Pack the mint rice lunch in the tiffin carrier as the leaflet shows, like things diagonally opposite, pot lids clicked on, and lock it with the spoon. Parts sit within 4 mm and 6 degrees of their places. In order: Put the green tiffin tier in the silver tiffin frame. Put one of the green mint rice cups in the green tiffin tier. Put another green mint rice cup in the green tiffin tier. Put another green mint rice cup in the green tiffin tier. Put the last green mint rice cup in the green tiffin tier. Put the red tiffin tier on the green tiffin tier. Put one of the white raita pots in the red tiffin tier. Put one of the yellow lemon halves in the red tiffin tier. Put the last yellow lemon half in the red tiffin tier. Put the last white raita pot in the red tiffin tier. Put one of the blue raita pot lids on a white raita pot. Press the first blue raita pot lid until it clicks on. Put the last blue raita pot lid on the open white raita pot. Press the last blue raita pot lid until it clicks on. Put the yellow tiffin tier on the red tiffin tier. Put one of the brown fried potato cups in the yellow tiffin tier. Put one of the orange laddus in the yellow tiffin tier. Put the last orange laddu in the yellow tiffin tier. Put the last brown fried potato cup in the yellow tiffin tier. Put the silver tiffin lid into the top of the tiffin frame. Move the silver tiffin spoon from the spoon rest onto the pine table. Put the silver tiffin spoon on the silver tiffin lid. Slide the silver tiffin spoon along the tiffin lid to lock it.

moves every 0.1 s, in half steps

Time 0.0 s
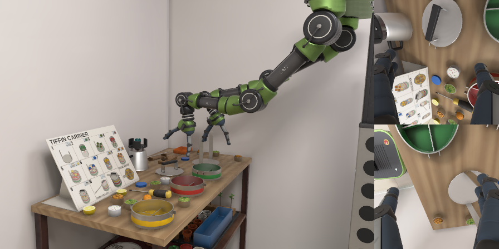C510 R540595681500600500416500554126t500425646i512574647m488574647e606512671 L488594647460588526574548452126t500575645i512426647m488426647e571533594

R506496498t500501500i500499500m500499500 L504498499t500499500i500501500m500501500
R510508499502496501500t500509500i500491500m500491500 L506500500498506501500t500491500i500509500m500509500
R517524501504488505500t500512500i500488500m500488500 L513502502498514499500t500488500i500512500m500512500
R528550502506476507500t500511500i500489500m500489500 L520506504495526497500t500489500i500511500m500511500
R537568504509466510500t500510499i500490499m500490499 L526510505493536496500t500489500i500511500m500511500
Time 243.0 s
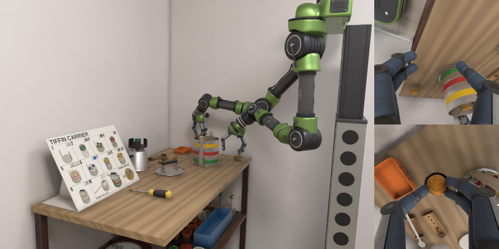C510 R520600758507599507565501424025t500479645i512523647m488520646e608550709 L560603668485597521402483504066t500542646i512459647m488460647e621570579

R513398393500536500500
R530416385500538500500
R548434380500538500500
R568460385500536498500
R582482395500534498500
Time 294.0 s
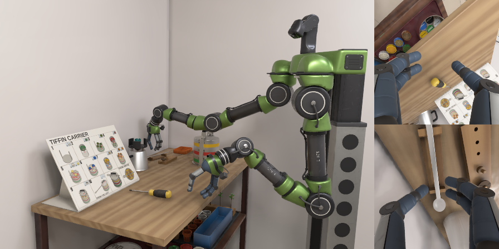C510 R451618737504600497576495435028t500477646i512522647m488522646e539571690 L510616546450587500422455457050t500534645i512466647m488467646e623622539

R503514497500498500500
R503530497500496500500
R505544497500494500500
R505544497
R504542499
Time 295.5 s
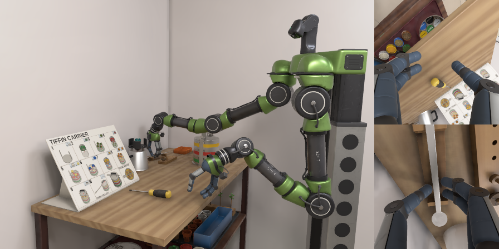C510 R451630737504600497577495437013t500485646i512515647m488516646e540572689 L510616546450587500422455457050t500534645i512466647m488467646e623622539

Rt500505500i500494500m500495500
Rt500506500i500494500m500495500
Rt500500499i500499499m500495500
Rt500504498i500496498m500498499
Rt500510495i500492496m500495497
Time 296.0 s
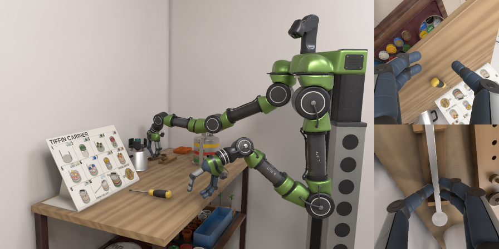C510 R451630737504600497577495437007t500487646i512511647m488511647e540572689 L510616546450587500422455457050t500534645i512466647m488467646e623622539

Rt500515494i500488496m500491496
Rt500516493i500487495m500489496
Rm500489495
hold
Ri500486494m500488495
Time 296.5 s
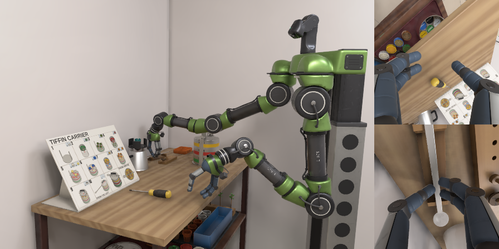C510 R451630737504600497577495437005t500490645i512511647m488512646e540572689 L510616546450587500422455457050t500534645i512466647m488467646e623622539

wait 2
R503492497
R502484499
R503472497
R505456497
R514430493499504498500
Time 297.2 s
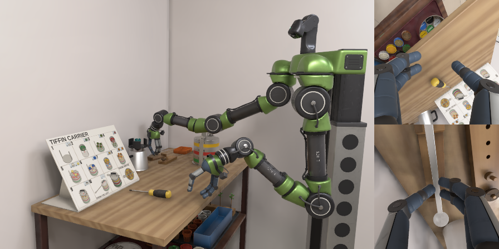C510 R451625737504600497577495437005t500490645i512511647m488512646e540573689 L510616546450587500422455457050t500534645i512466647m488467646e623622539

R524406485499506496500
R537382476499508494500
R543372465499506494500
R549370450497504493500
R550376436
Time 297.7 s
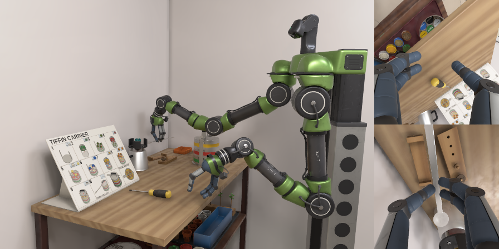C510 R459602731507600496574492434005t500490645i512511647m488512646e541575687 L510616546450587500422455457050t500534645i512466647m488467646e623622539

R549388417499498498500
R542400401498492500500
R535420381500488502500
R525438368500484502500
R515456358499480504500
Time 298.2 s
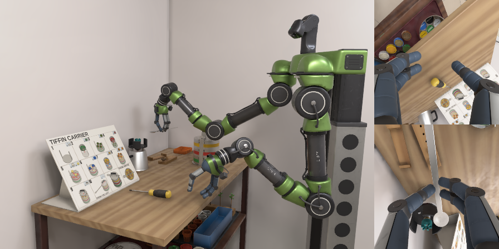C510 R465585709506600496579493439005t500490645i512511647m488512646e540580679 L510616546450587500422455457050t500534645i512466647m488467646e623622539

R508470354499480504500
R500482352499478504500
R496490351500478502500
R492496350500478502500
R490500352500480502500
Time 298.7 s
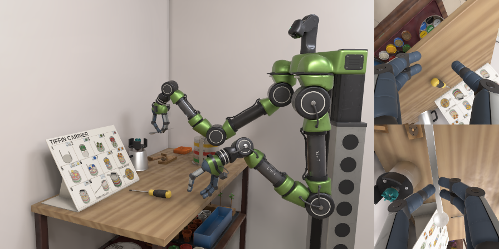C510 R464582679504600497587495451005t500490645i512511647m488512646e539584665 L510616546450587500422455457050t500534645i512466647m488467646e623622539

R488506351500480502500
R486508353500480502500
R483510354500480502500
R483510354500480500500
R481510354500480500500
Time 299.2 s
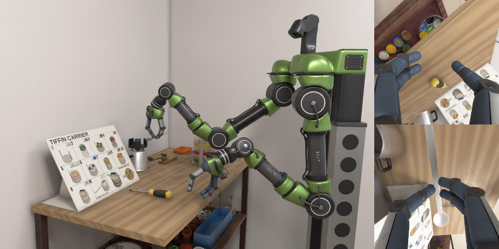C510 R460584650504600498593495464005t500490645i512511647m488512646e539585649 L510616546450587500422455457050t500534645i512466647m488467646e623622539

R481512356500480500500
R480512358500480500500t500513494
R481512366500482500500
R484510387500486500500
R488508413500490500500
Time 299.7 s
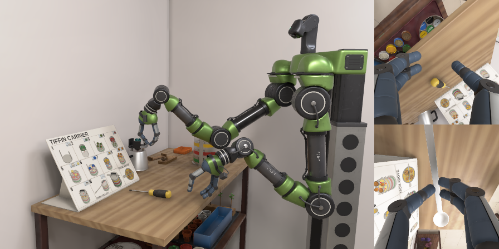C510 R456587622505600499597495476005t500489645i512511647m488511646e538581635 L510616546450587500422455457050t500534645i512466647m488467646e623622539

R494504447498494500500
hold
hold
hold
hold
hold
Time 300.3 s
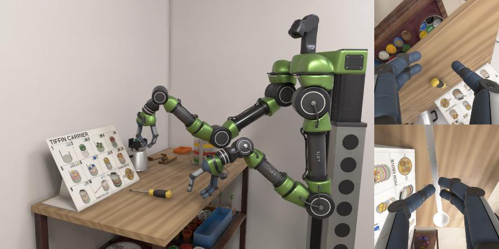C510 R455587618505600498597495478005t500489645i512511647m488511646e538579632 L510616546450587500422455457050t500534645i512466647m488467646e623622539

hold
R503500505
hold
hold
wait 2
B499498497
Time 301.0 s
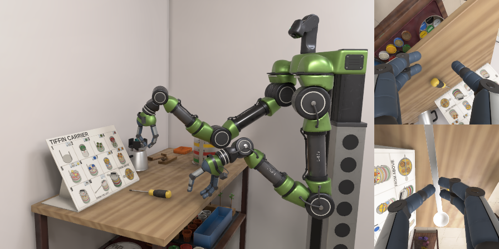C510 R455587618505600498597495478005t500489645i512511647m488511646e538580632 L510616546450587500422455457050t500534645i512466647m488467646e623622539

B495490486
B490479469
B483468452
B478460440
B475455432
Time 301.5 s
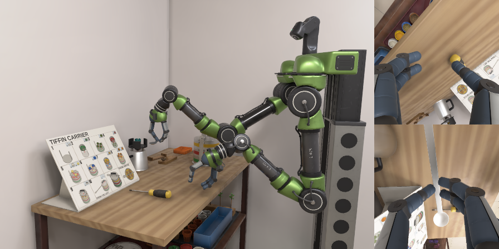C510 R468587658505600498593494464005t500489645i512511647m488511646e550580655 L513616578451587508416455469050t500534645i512466647m488467646e623622551

B474453429
B475455431
B478460438
B483468449
B488477465
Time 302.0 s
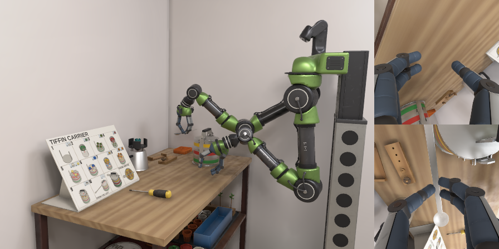C510 R499587711504600496583495445005t500489645i512511647m488511646e580580692 L525616624453587518412455488050t500534645i512466647m488467646e627622575

R497498494502500500500 B494489483
hold
hold
hold
hold
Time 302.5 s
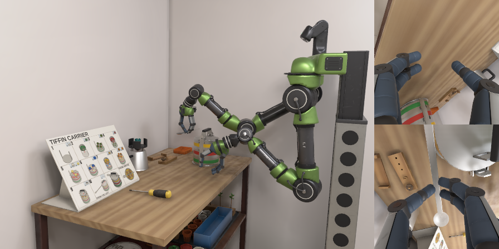C510 R501587713504600497582495443005t500489645i512511647m488511646e584580696 L525616626454587519411456489050t500534645i512466647m488467646e628622578

hold
hold
hold
hold
R502500475500496500500
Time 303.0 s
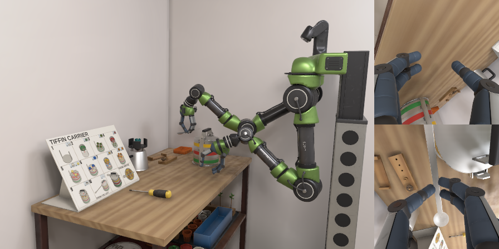C510 R501587714504600497582495443005t500489645i512511647m488511646e584580696 L526616627454587519411455489050t500534645i512466647m488467646e628622578

R503500449498494502500
R501500413498488502500
R499498387498484500500
R497494371500480500500
R496494363502480500500
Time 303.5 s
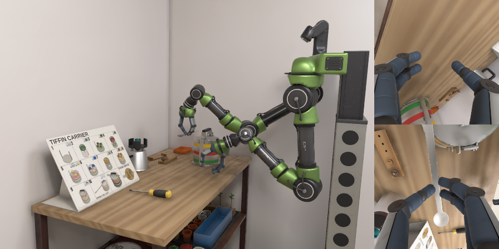C510 R501587695504600497587495452005t500489645i512511647m488511646e584581688 L526616627454587519411455489050t500534645i512466647m488467646e628622578

R496496361502478500500
R500500365504480499500
R508512379502484500500
R520526400
R528538433498502500500t500512495m500487494
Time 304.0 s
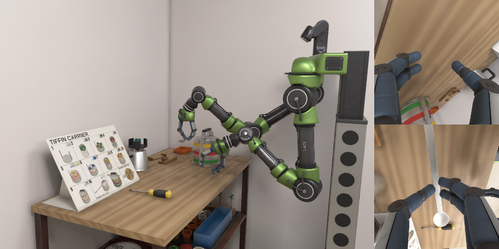C510 R501589670505600499592495462005t500489645i512511647m488511646e585581675 L526616626454587519411455489050t500534645i512466647m488467646e628622578

R531542465496508501500
R525532488496510501500
hold
hold
hold
hold
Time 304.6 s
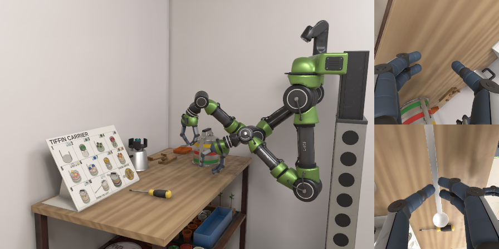C510 R504595667504600497590495458005t500489645i512510647m488511646e589586673 L526616627454587519411455489050t500534645i512466647m488467646e628622578

R509494507
R512490510
R515488516
R515490518
R515494520
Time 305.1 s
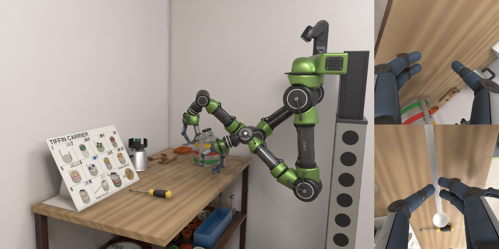C510 R506593669504600497590495458005t500489645i512510647m488511646e589587674 L526616627454587519411455489050t500534645i512466647m488467646e628622578

R513496518
R510498515
hold
R506498511
hold
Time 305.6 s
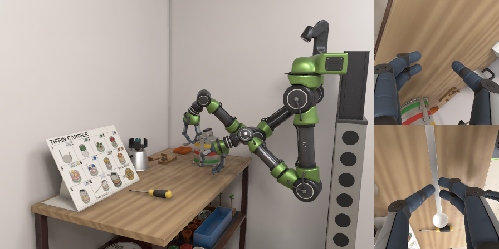C510 R507593670504600497591495458005t500489645i512510647m488511646e590588675 L526616626454587519411455489050t500534645i512466647m488467646e628622578

hold
Rm500489495
hold
hold
R497498494502500500500
R494498485
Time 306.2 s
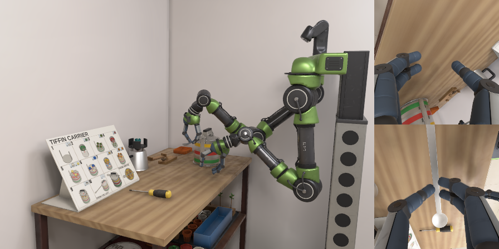C510 R507593670504600497590495458005t500489645i512511647m488511646e590587675 L526616627454587519411455489050t500534645i512466647m488467646e628622578

R493498483
R496498486500500500500
hold
hold
hold
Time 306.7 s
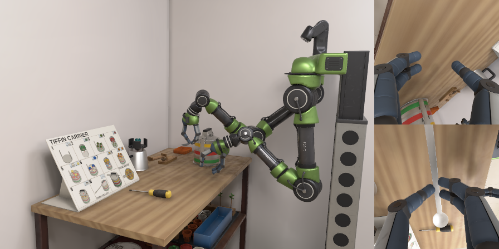C510 R506593668505600498590495458005t500489645i512510647m488511646e589586673 L526616627454587519411455489050t500534645i512466647m488467646e628622578

hold
R505498507
R508498515
R511498521
R511498521
hold
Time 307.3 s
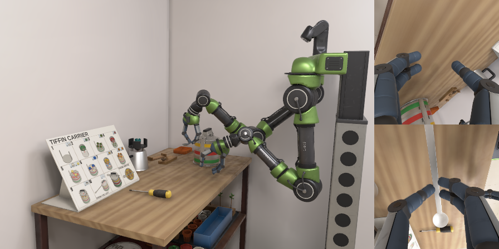C510 R507593670505600498590495458005t500489645i512510647m488511646e589587675 L526616627454587519411455489050t500534645i512466647m488467646e628622578

R505498509
hold
hold
hold
R508500515502502500500
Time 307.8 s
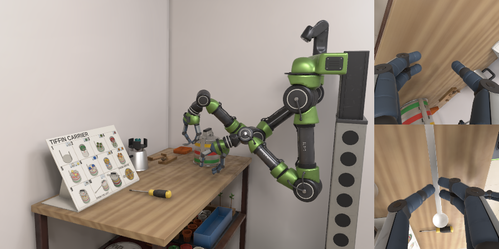C510 R507593671505600498591495458005t500489645i512510647m488511646e590587675 L526616626454587519411455489050t500534645i512466647m488467646e628622578

R510504525504504497500
R513506534506504497500
R516506540506504497500
R521504545
R524502551
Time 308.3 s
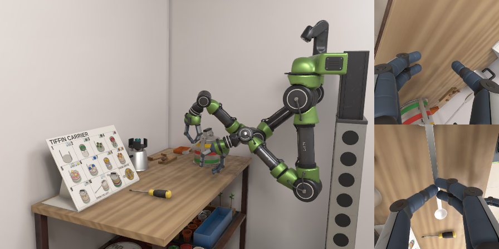C510 R510594677506600501589495456000t500496643i512503644m488504643e591589677 L526616627454587519411455489050t500534645i512466647m488467646e628622578

R526500555t500510495i500492497m500495499
R527500557
R526500553502500500500t500499503i500501503m500503504
R525500547504500497500m500501503
R520500537508500497500m500500502
